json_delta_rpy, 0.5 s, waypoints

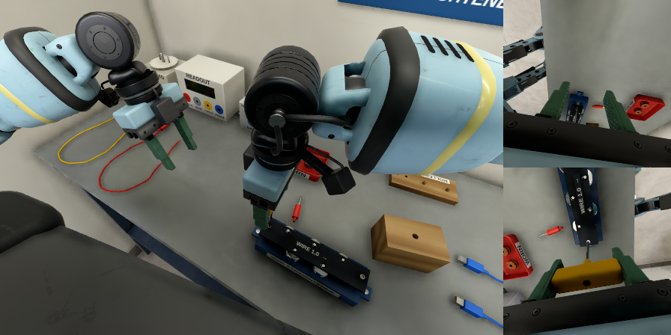R 381 68 150, 1 -1 -100, -99 12 -2, 75. L 417 273 158, -7 -33 -94, 98 -17 -1, 54. Base. Camera 174 28 484, 61 23 -76, 36 -93 0

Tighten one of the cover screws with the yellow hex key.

{"right": {"position": {"x": 0.0, "y": 0.0, "z": -4.6}, "rotation": {"roll": 0.0, "pitch": -0.1, "yaw": -20.8}, "grip": 0.58}, "left": {"position": {"x": -0.3, "y": -0.2, "z": 0.1}, "rotation": {"roll": 0.1, "pitch": 0.0, "yaw": 0.0}}, "base": {"forward": -0.1, "left": 0.0, "turn_left": 0.0}}
